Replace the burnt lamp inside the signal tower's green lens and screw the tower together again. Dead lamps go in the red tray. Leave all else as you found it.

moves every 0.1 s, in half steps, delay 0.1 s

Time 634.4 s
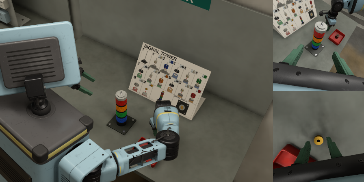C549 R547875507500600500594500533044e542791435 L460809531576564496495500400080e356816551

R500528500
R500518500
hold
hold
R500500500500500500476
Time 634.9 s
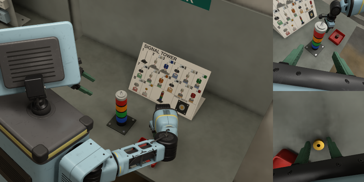C549 R547879507500600500594500533044e541793436 L460809531577564496495500400080e356816551

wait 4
R500500500500500500492
hold
hold
R500486500
R500472500500498500500e506478500
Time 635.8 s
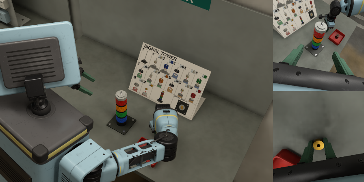C549 R547879507500600500594500533027e542793436 L460809531576564496495500400080e356817551

R500450502500486500500
R500434500500470500500
R500416500500452500500
R500402500498440500500
R502394500498436500500e511442489
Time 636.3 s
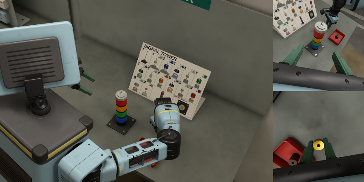C549 R547862507500600501582499557027e545782433 L460809531576564496495500400080e356816550

R500396500500434502500e509442489
R500394502500432502500
R500394502500432500500
R500394500500434500500
R500394500498434500500
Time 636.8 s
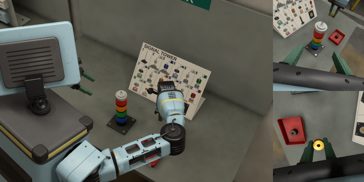C549 R547836507500600501539499592027e547771430 L460809531577564496495500400080e356816550

R494396502498430500500e494450502
R485400507500424500500e490450507
R463412517500416500500e485460517
R442426525500410500500e480468530
R420454532500414500500e477480540
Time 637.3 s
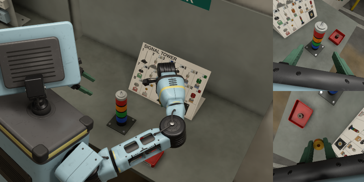C549 R541807509500600500463500593027e544757433 L460809531577564496495500400080e356817551

R409478537500422500500e474490546
R403494540500428500500e470496550
R403502540500430502500e466500553
R403504540500432502500e462504555
R405504539500436500500e458504555
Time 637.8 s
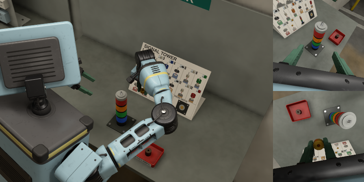C549 R516803519500600500411500545027e535756447 L460809531577564496495500400080e356816551

R412506535500442500500e460504549
R426504530500450502500e463502541
R447502520500464502500
R469502512500478500500
R486502505502490500500
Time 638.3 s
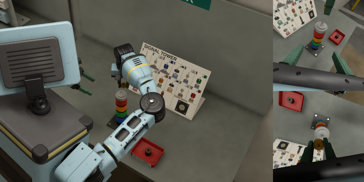C549 R496804527500600499400500502027e526756457 L460809531577564496495500400080e356816551

hold
hold
hold
R500508500
R500518500
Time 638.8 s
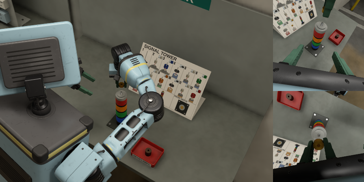C549 R496804528500600500400500499027e526757457 L460809531577564496495500400080e356816551

R500528500
R500530500
R500530500
R500524500
R500520500
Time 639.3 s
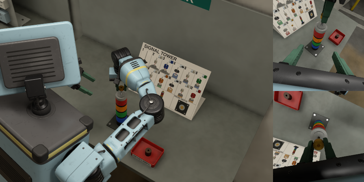C549 R496811528500600500400500499027e527761457 L460809531576564496495500400080e356816551

R500516500
R500514500
R500510500
R500506500
hold
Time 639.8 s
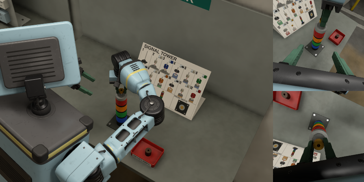C549 R496815528500600500400500499027e527763457 L460809531576564496495500400080e356816551

hold
R500506500
R500512500500508500500
R500510500500548500500e500496500
R500504500500590500500e498490500
R500504500500610500500
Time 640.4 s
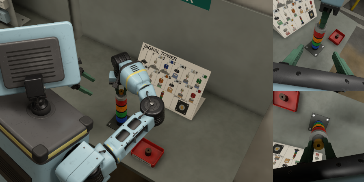C549 R495817528500600500403500523027e527762457 L460809531577564496495500400080e356816551

R500504500500614500500e498492500
R502504500500614500500
R502504500500614500500
R502504500498614500500e498490500
R502504500500614500500
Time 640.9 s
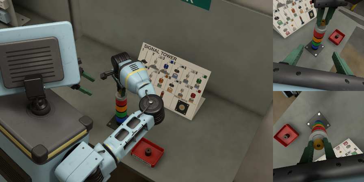C549 R495817528500600501472499596027e527760457 L460809531576564496495500400080e356816550

R502504500500614498500
R502504498498614500500e496488500
R502504498498616500500
R502504498498616498500
R502504498498614498500e496486500
